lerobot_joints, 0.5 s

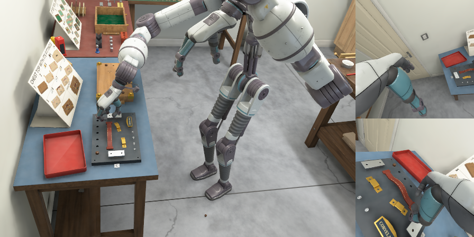R joints 65 30 -73 87 32 -66 56, 765 -54 862, -5 0 -100, 100 7 -5, 13, tips 24 34 133, 26 81 135, 8 54 93. L joints 90 65 -42 103 73 -98 29, 646 427 1415, 0 0 -100, -100 0 0, 119, tips 21 14 152, 30 -130 154, 6 -130 154. Torso joints 556. Base. Camera 1181 1108 1906, -45 -63 -64, -86 51 10
{"right_j1.pos": 65.1, "right_j2.pos": 29.9, "right_j3.pos": -73.0, "right_j4.pos": 87.5, "right_j5.pos": 32.4, "right_j6.pos": -65.7, "right_j7.pos": 56.4, "right_grip.pos": 11, "right_thumb_x.pos": 23.7, "right_thumb_y.pos": 34.2, "right_thumb_z.pos": 133.5, "right_index_x.pos": 25.9, "right_index_y.pos": 81.4, "right_index_z.pos": 135.4, "right_middle_x.pos": 8.5, "right_middle_y.pos": 54.2, "right_middle_z.pos": 92.9, "left_j1.pos": 90.0, "left_j2.pos": 64.6, "left_j3.pos": -41.7, "left_j4.pos": 103.2, "left_j5.pos": 73.2, "left_j6.pos": -98.3, "left_j7.pos": 29.3, "left_grip.pos": 100, "left_thumb_x.pos": 21.4, "left_thumb_y.pos": 13.5, "left_thumb_z.pos": 151.9, "left_index_x.pos": 29.9, "left_index_y.pos": -129.6, "left_index_z.pos": 153.6, "left_middle_x.pos": 5.8, "left_middle_y.pos": -130.1, "left_middle_z.pos": 154.5, "t1.pos": 555.7, "forward.pos": 0.0, "left.pos": 0.0, "turn_left.pos": 0.0}

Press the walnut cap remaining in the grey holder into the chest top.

{"right_j1.pos": 69.0, "right_j2.pos": 14.2, "right_j3.pos": -73.5, "right_j4.pos": 67.9, "right_j5.pos": 29.3, "right_j6.pos": -63.7, "right_j7.pos": 57.5, "right_grip.pos": 11, "right_thumb_x.pos": 23.7, "right_thumb_y.pos": 34.2, "right_thumb_z.pos": 133.5, "right_index_x.pos": 25.1, "right_index_y.pos": 81.5, "right_index_z.pos": 135.4, "right_middle_x.pos": 8.5, "right_middle_y.pos": 54.2, "right_middle_z.pos": 93.0, "left_j1.pos": 89.8, "left_j2.pos": 64.7, "left_j3.pos": -41.7, "left_j4.pos": 103.2, "left_j5.pos": 73.2, "left_j6.pos": -98.1, "left_j7.pos": 29.3, "left_grip.pos": 100, "left_thumb_x.pos": 21.4, "left_thumb_y.pos": 13.5, "left_thumb_z.pos": 151.9, "left_index_x.pos": 29.9, "left_index_y.pos": -129.6, "left_index_z.pos": 153.6, "left_middle_x.pos": 5.8, "left_middle_y.pos": -130.1, "left_middle_z.pos": 154.5, "t1.pos": 556.0, "forward.pos": 0.0, "left.pos": 0.1, "turn_left.pos": 0.0}
